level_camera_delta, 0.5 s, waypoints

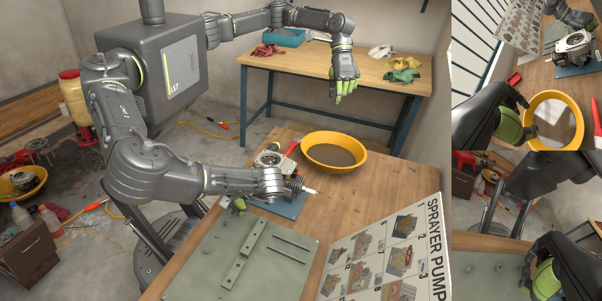R 9 628 561, -4 100 5, -51 -7 86, 0, tips 17 35 106, 19 55 108, 6 45 63, -10 41 56, -22 41 51. L 344 428 852, 0 100 1, -2 -1 100, 19, tips 15 -23 124, 15 -71 126, 6 -43 74, -10 -40 66, -21 -39 60. Base. Camera 1476, -1 60 80, 100 2 0

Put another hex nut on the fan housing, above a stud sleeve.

R511453506499531500500t500503498i500495498m500500500r500502499l500501500 L500500500500500500501t499500500i500500500m500500500l501500499 B500500500
